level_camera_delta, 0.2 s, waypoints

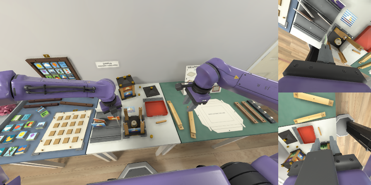R 251 399 271, 0 100 0, 13 0 -99, 34. L -140 479 268, -1 100 0, 88 0 48, 2. Base. Camera 700, 0 74 67, 100 0 0

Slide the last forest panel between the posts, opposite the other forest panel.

R500500500500500500500 L542484519500537499498
